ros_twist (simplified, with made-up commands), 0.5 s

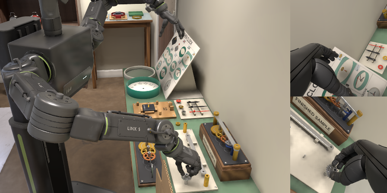R 587 -159 56, 0 0 -100, 91 42 0, 11, tips 13 27 104, 20 50 105, 6 51 105, -9 34 56, -18 33 50. L 380 424 313, 0 0 -100, -100 0 0, 81, tips 13 10 103, 18 -89 104, 3 -90 105, -11 -90 102, -24 -88 86. Base. Camera 674 -824 694, -28 83 -48, 95 32 0

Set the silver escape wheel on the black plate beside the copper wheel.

right_twist: {linear: {x: -0.001, y: 0.001, z: -0.002}, angular: {x: 0.00, y: 0.00, z: 0.00}}
right_gripper: {position: 0.002}
right_thumb: {thumb_x: 0.001, thumb_y: 0.008, thumb_z: -0.002}
right_index: {index_x: 0.000, index_y: -0.010, index_z: -0.002}
right_middle: {middle_x: 0.000, middle_y: -0.007, middle_z: -0.002}
right_ring: {ring_x: 0.000, ring_y: 0.000, ring_z: -0.006}
right_little: {little_x: 0.001, little_y: 0.000, little_z: -0.004}
left_twist: {linear: {x: 0.000, y: 0.000, z: 0.000}, angular: {x: 0.00, y: 0.00, z: 0.00}}
left_gripper: {position: 0.081}
left_thumb: {thumb_x: 0.000, thumb_y: 0.000, thumb_z: 0.000}
left_index: {index_x: 0.000, index_y: 0.000, index_z: 0.000}
left_middle: {middle_x: 0.000, middle_y: 0.000, middle_z: 0.000}
left_ring: {ring_x: 0.000, ring_y: 0.000, ring_z: 0.000}
left_little: {little_x: 0.000, little_y: 0.000, little_z: 0.000}
cmd_vel: {linear: {x: 0.000, y: 0.000}, angular: {z: 0.000}}
